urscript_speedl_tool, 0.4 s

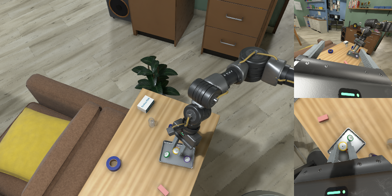R 43 957 397, -34 90 -28, -64 0 77, 27. L -31 743 61, -20 7 98, 97 13 19, 110. Camera 1033, -7 83 56, 100 8 0

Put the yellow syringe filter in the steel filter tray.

speedl(in_tool([-0.015, -0.007, 0.030, 0.05, 0.00, -0.09]), a=5) # right
rq_move(207) # right
speedl(in_tool([0.000, 0.000, 0.000, 0.00, 0.00, 0.00]), a=5) # left
rq_move(0) # left
